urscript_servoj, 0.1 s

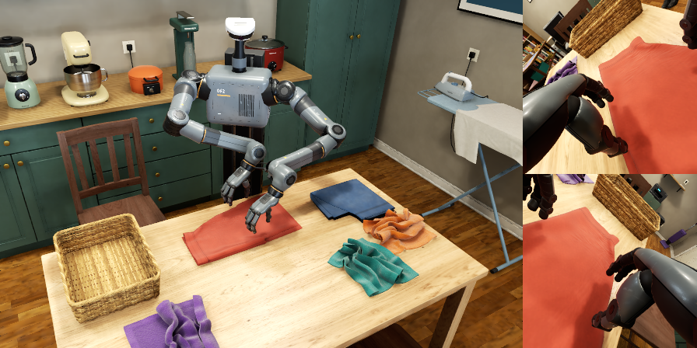R joints 79 16 -98 108 57 -104 159, 426 63 840, 0 0 -100, 69 -73 0, 71, tips 17 3 123, 28 90 125, 6 90 124, -16 90 121. L joints 30 59 -46 107 63 -48 -2, 574 175 837, 1 0 -100, -68 74 -1, 71, tips 16 -3 124, 28 -90 125, 6 -90 124, -16 -90 121. Torso joints 656. Base. Camera 1935 328 1915, -85 -9 -53, -13 99 3
servoj([1.3841, 0.2873, -1.7190, 1.8765, 1.0011, -1.8116, 2.7678]) # right
rq_move(67) # right
set_thumb([0.017, 0.003, 0.123]) # right
set_index([0.028, 0.090, 0.125]) # right
set_middle([0.006, 0.090, 0.124]) # right
set_ring([-0.016, 0.090, 0.121]) # right
servoj([0.5302, 1.0249, -0.8028, 1.8693, 1.0945, -0.8347, -0.0336]) # left
rq_move(68) # left
set_thumb([0.016, -0.003, 0.124]) # left
set_index([0.028, -0.090, 0.125]) # left
set_middle([0.006, -0.090, 0.124]) # left
set_ring([-0.016, -0.090, 0.121]) # left
set_torso([0.656])
set_base([0.000, 0.000, 0.0000])

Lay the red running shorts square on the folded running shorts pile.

servoj([1.3511, 0.2451, -1.7173, 1.8043, 1.0260, -1.8261, 2.8303]) # right
set_ring([-0.017, 0.091, 0.121]) # right
servoj([0.5445, 1.0070, -0.8238, 1.8151, 1.1764, -0.8157, -0.1759]) # left
set_thumb([0.016, -0.003, 0.123]) # left
set_ring([-0.017, -0.090, 0.121]) # left
set_base([0.000, 0.000, -0.0003])
